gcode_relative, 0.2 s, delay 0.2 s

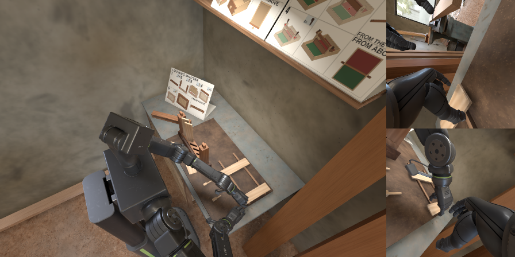R 400 -229 139, 34 -2 -94, 87 39 31, 62, tips 12 2 104, 18 76 106, 3 76 105, -11 77 102, -23 75 92. L 508 -163 60, 53 1 -85, -2 100 0, 42, tips 13 -2 104, 13 -76 105, 5 -37 62, -8 -34 56, -18 -33 50. Base. Camera 112 -436 1278, 25 57 -78, 88 -46 -5

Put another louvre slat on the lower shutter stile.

T2 G91 G1 X0.3 Y-0.1 Z-12.6 A0.0 B0.0 C-0.2 S42.4
